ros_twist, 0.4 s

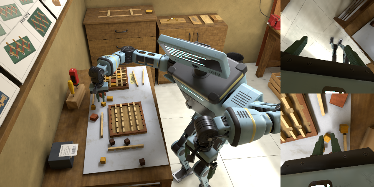R 525 -433 92, 0 0 -100, 88 -47 1, 20. L 477 337 252, 0 0 -100, 0 -100 0, 110. Base. Camera 956 653 1057, -44 -64 -63, -81 58 -3

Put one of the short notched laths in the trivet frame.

right_twist: {linear: {x: 0.028, y: -0.213, z: -0.015}, angular: {x: 0.00, y: -0.02, z: -0.02}}
right_gripper: {position: 0.020}
left_twist: {linear: {x: 0.000, y: 0.000, z: 0.000}, angular: {x: 0.00, y: 0.00, z: 0.00}}
left_gripper: {position: 0.110}
cmd_vel: {linear: {x: 0.000, y: 0.000}, angular: {z: 0.000}}
